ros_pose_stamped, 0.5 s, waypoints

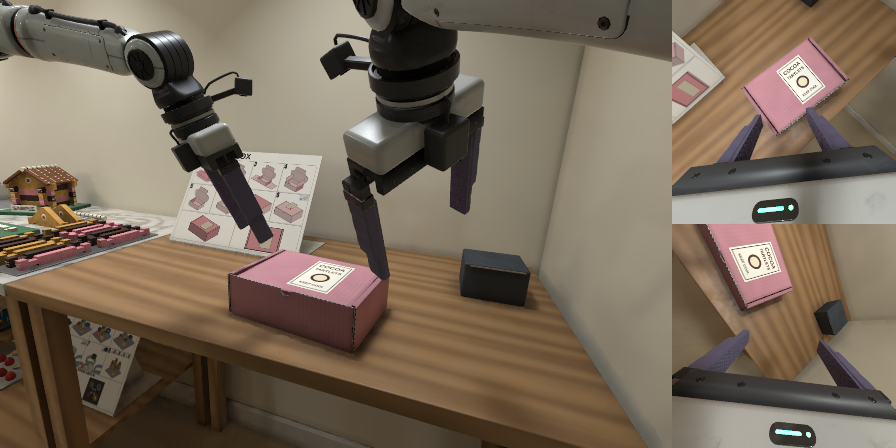R 538 -278 200, 57 5 -82, 75 -44 50, 128. L 534 -2 163, 41 -19 -89, -42 -91 0, 82. Base. Camera 158 -382 301, 84 49 -24, 52 -86 4
right_pose: {position: {x: 0.5383, y: -0.2785, z: 0.2000}, orientation: {x: 0.804, y: 0.513, z: 0.267, w: 0.139}}
right_gripper: {position: 0.1275}
left_pose: {position: {x: 0.5343, y: -0.0021, z: 0.1632}, orientation: {x: 0.950, y: -0.210, z: 0.224, w: 0.049}}
left_gripper: {position: 0.0815}
base: {forward: 0.0000, left: 0.0000, turn_left: 0.000}

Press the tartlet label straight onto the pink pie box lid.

right_pose: {position: {x: 0.5381, y: -0.2783, z: 0.1998}, orientation: {x: 0.804, y: 0.513, z: 0.266, w: 0.140}}
left_pose: {position: {x: 0.4969, y: 0.0966, z: 0.1997}, orientation: {x: 0.951, y: -0.211, z: 0.221, w: 0.047}}
left_gripper: {position: 0.1277}
base: {forward: 0.0001, left: 0.0000, turn_left: 0.000}
